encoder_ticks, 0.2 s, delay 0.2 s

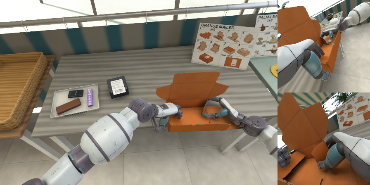R joints 23 39 -31 99 124 -13 -27, 641 -102 806, 19 91 -37, 96 -10 27, 55, tips 24 20 153, 30 96 154, 6 96 155. L joints 49 56 -52 118 72 -45 -11, 548 115 852, -4 -21 -98, -54 83 -16, 82, tips 21 -7 153, 29 -109 154, 6 -110 155. Torso joints 504. Base. Camera 167 278 1590, 63 -1 -78, -7 -100 -4
2314,2487,1700,3170,3464,1903,1736,55,24,20,153,30,96,154,6,96,155,2605,2683,1460,3386,2872,1533,1928,82,21,-7,153,29,-109,154,6,-110,155,504,0,0,2048

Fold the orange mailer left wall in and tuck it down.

2307,2475,1712,3162,3459,1893,1715,64,5,11,152,31,94,154,6,96,154,2635,2667,1447,3372,2854,1502,1873,80,21,-7,153,29,-109,154,5,-106,154,503,0,0,2048
